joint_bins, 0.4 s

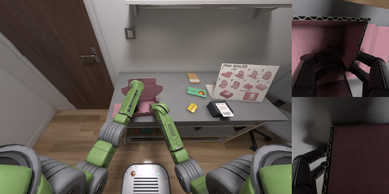R joints -19 -28 60 74 10 -81 -50, 564 -89 9, 64 0 -77, -3 100 -3, 7, tips 18 -13 127, 18 10 122, -18 10 127, -18 -12 128. L joints -16 6 67 24 36 -132 -25, 539 116 4, -5 24 -97, -4 97 24, 0, tips 17 12 130, 18 -4 128, -18 -8 129, -18 9 131. Torso joints 637. Base. Head 0 50. Camera 103 -1 680, 65 0 -76, 0 -100 0

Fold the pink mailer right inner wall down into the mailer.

129 128 132 128 135 120 127 8 128 127 128 128 126 125 128 130 129 128 126 130 128 128 128 128 128 128 128 0 128 128 128 128 128 128 128 128 128 128 128 128 128 128 128 128 128 128
